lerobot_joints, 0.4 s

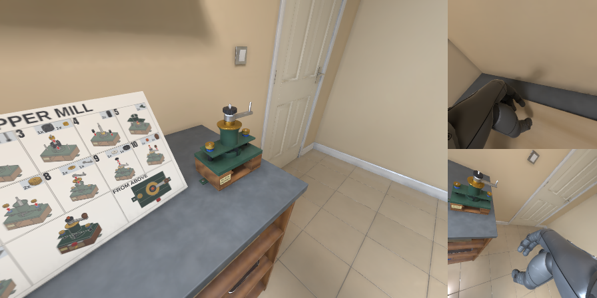R joints 159 62 -84 99 -77 110 -140, 401 -320 305, 0 0 -100, 100 1 0, 36, tips 15 21 124, 23 72 125, 6 72 126, -10 40 66, -21 39 60. L joints 127 91 -76 37 55 -72 30, 297 905 53, 26 -3 -97, -9 -100 1, 14, tips 15 -26 125, 15 -67 125, 6 -43 74, -10 -40 66, -22 -39 60. Torso joints 130. Base. Head 0 17. Camera 217 1 363, 85 0 -52, 0 -100 0
{"right_j1.pos": 159.3, "right_j2.pos": 61.8, "right_j3.pos": -83.6, "right_j4.pos": 98.9, "right_j5.pos": -77.5, "right_j6.pos": 110.2, "right_j7.pos": -140.5, "right_grip.pos": 37, "right_thumb_x.pos": 14.9, "right_thumb_y.pos": 21.5, "right_thumb_z.pos": 124.2, "right_index_x.pos": 23.4, "right_index_y.pos": 72.0, "right_index_z.pos": 125.0, "right_middle_x.pos": 6.1, "right_middle_y.pos": 72.3, "right_middle_z.pos": 125.8, "right_ring_x.pos": -10.0, "right_ring_y.pos": 40.5, "right_ring_z.pos": 65.9, "right_little_x.pos": -21.4, "right_little_y.pos": 39.0, "right_little_z.pos": 59.8, "left_j1.pos": 126.7, "left_j2.pos": 90.9, "left_j3.pos": -75.9, "left_j4.pos": 37.0, "left_j5.pos": 55.2, "left_j6.pos": -71.5, "left_j7.pos": 30.1, "left_grip.pos": 15, "left_thumb_x.pos": 14.8, "left_thumb_y.pos": -26.3, "left_thumb_z.pos": 124.7, "left_index_x.pos": 15.3, "left_index_y.pos": -67.1, "left_index_z.pos": 125.2, "left_middle_x.pos": 6.3, "left_middle_y.pos": -43.4, "left_middle_z.pos": 74.2, "left_ring_x.pos": -9.7, "left_ring_y.pos": -40.3, "left_ring_z.pos": 66.1, "left_little_x.pos": -21.7, "left_little_y.pos": -39.4, "left_little_z.pos": 59.9, "t1.pos": 130.2, "forward.pos": 0.0, "left.pos": 0.0, "turn_left.pos": 0.0, "pan.pos": -0.1, "tilt.pos": 17.0}

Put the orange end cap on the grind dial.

{"right_j1.pos": 159.0, "right_j2.pos": 61.9, "right_j3.pos": -83.8, "right_j4.pos": 98.7, "right_j5.pos": -77.7, "right_j6.pos": 110.0, "right_j7.pos": -140.9, "right_grip.pos": 37, "right_thumb_x.pos": 14.7, "right_thumb_y.pos": 21.8, "right_thumb_z.pos": 124.4, "right_index_x.pos": 23.4, "right_index_y.pos": 72.1, "right_index_z.pos": 125.0, "right_middle_x.pos": 6.1, "right_middle_y.pos": 72.2, "right_middle_z.pos": 125.8, "right_ring_x.pos": -10.1, "right_ring_y.pos": 40.5, "right_ring_z.pos": 65.2, "right_little_x.pos": -20.6, "right_little_y.pos": 38.8, "right_little_z.pos": 59.9, "left_j1.pos": 126.6, "left_j2.pos": 90.9, "left_j3.pos": -76.0, "left_j4.pos": 37.5, "left_j5.pos": 55.1, "left_j6.pos": -71.7, "left_j7.pos": 30.5, "left_grip.pos": 15, "left_thumb_x.pos": 14.9, "left_thumb_y.pos": -26.2, "left_thumb_z.pos": 123.9, "left_index_x.pos": 15.3, "left_index_y.pos": -67.8, "left_index_z.pos": 125.2, "left_middle_x.pos": 6.2, "left_middle_y.pos": -43.4, "left_middle_z.pos": 74.3, "left_ring_x.pos": -9.7, "left_ring_y.pos": -40.3, "left_ring_z.pos": 66.2, "left_little_x.pos": -21.5, "left_little_y.pos": -39.4, "left_little_z.pos": 60.0, "t1.pos": 130.1, "forward.pos": -68.3, "left.pos": 77.5, "turn_left.pos": -0.3, "pan.pos": 0.0, "tilt.pos": 17.2}
